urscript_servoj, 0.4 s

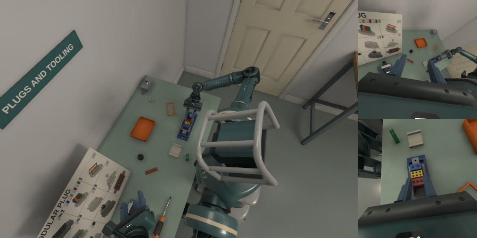R joints 77 101 -103 117 -50 60 -95, 282 -326 69, 2 70 -71, 100 -2 1, 29. L joints 44 80 11 129 -59 81 27, 323 238 417, 51 -64 -58, -59 -75 31, 55. Torso joints 382. Base. Camera 162 270 1096, 15 -48 -86, -95 -32 2
servoj([1.3512, 1.7542, -1.8007, 2.0367, -0.8740, 1.0462, -1.6578]) # right
rq_move(188) # right
servoj([0.7749, 1.3922, 0.1910, 2.2586, -1.0258, 1.4189, 0.4770]) # left
rq_move(128) # left
set_torso([0.382])
set_base([0.000, 0.000, 0.0000])

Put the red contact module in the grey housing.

servoj([1.3442, 1.7447, -1.8077, 2.0276, -0.8721, 1.0379, -1.6662]) # right
rq_move(255) # right
servoj([0.7827, 1.3987, 0.1785, 2.2580, -1.0240, 1.4116, 0.4748]) # left
